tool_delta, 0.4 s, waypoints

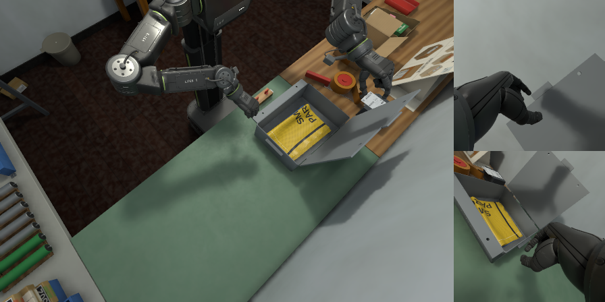R 90 745 441, 12 99 -6, 88 -13 -46, 2, tips 13 28 103, 14 49 104, 5 36 62, -8 33 55, -18 33 49. L 421 520 370, 37 83 -42, -54 56 62, 26, tips 13 -13 105, 13 -66 105, 5 -37 62, -8 -34 55, -18 -33 50. Base. Camera 951, 0 94 35, 100 1 0

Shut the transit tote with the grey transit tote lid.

R476451513496500500510t500493501i499507501m500500501r500500502l500499501 L511448555500500500499t501500500i500500500m500500500r500500500l500500500 B500501500
